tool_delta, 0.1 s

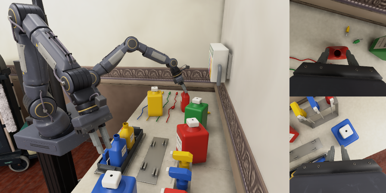R -143 341 466, 30 93 -23, -60 0 -80, 20. L 281 432 1241, 46 89 -6, -12 0 -99, 56. Base. Camera 593, -2 35 94, 100 4 0

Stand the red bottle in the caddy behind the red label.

R500500500 L500500500500500500465 B500500500
